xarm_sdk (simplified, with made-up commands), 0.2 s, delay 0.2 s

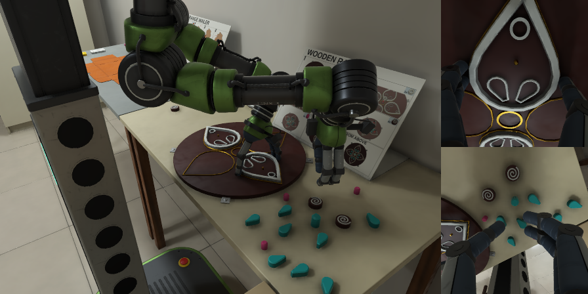R 310 -359 158, 0 0 -100, -51 -86 0, 25, tips 0 -22 145, 12 20 146, -12 21 147. L 342 -99 29, 0 -2 -100, -100 1 -1, 126, tips 0 73 145, 12 -72 147, -12 -73 146. Base. Camera -180 -726 598, 45 72 -53, 83 -56 -5
right.set_servo_cartesian([310.0, -358.6, 157.7, -179.9, 0.0, -30.6])
right.set_gripper_position(171)
right.move_thumb(0.0, -22.0, 145.3)
right.move_index(11.5, 20.1, 146.3)
right.move_middle(-11.5, 21.0, 146.6)
left.set_servo_cartesian([342.0, -99.4, 28.6, -179.7, -0.9, -90.4])
left.set_gripper_position(850)
left.move_thumb(0.0, 72.8, 145.2)
left.move_index(11.5, -71.5, 146.5)
left.move_middle(-11.5, -73.2, 146.4)
base.move(0.0, 0.0, 0.0)

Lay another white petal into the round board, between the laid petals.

right.set_servo_cartesian([309.9, -358.7, 157.7, -180.0, -0.1, -30.6])
right.move_thumb(0.0, -22.3, 145.1)
right.move_index(11.5, 19.3, 146.4)
right.move_middle(-11.5, 20.8, 147.3)
left.set_servo_cartesian([342.6, -98.9, 52.5, -179.7, -0.9, -88.9])
left.move_thumb(0.0, 73.6, 145.2)
left.move_index(11.5, -72.3, 146.6)
left.move_middle(-11.5, -73.6, 146.5)
base.move(0.2, 0.2, 0.0)
